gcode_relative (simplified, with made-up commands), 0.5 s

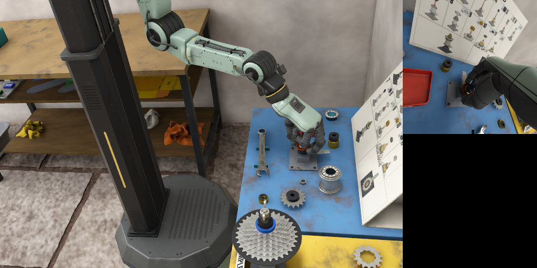R 543 -259 881, -2 1 -100, 87 -49 -2, 34, tips 20 29 149, 31 82 150, 8 82 150, -14 50 70. Base. Camera 490 -1179 1679, -20 76 -62, 98 14 -14

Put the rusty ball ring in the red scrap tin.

G91 G1 X-0.2 Y0.1 Z63.5 A0.0 B0.0 C0.0 S19.5
M100 (thumb) -0.9 0.2 -0.1
M100 (ring) 0.0 0.8 -1.4
